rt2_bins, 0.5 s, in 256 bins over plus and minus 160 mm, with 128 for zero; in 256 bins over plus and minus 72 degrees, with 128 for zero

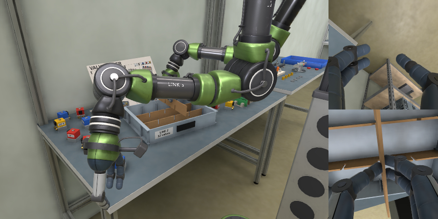R 514 23 130, -2 -10 -100, -22 -97 10, 0, tips 0 -8 144, 12 7 147, -12 7 147. L 172 567 151, 0 0 -100, -64 76 0, 40, tips 0 29 145, 12 -28 146, -12 -28 146. Base. Camera -169 730 512, 66 -63 -41, -69 -72 1

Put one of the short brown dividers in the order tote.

0 128 129 128 128 128 128 255 128 128 128 128 128 128 128 128 128 128 128 128 128 128 128 175 128 128 128 128 128 128 128 128 128 128 128 128
